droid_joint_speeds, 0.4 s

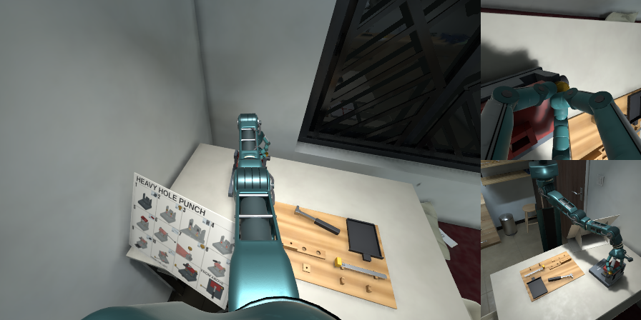R joints -34 64 34 -2 -63 128, 675 310 152, 40 -38 -84, -30 -91 27, 7, tips 0 -15 150, -5 -3 140, -13 8 151. Torso joints 645. Base. Head 34 46. Camera 94 48 742, 58 39 -71, 56 -83 0

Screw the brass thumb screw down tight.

[-0.04, 0.00, 0.02, -0.01, -0.03, 0.04, 0.94, 0.000, -0.028, 0.011, 0.004, 0.002, 0.000, -0.031, 0.020, 0.016, 0.000, 0.000, 0.000, -0.006, 0.00, 0.00]
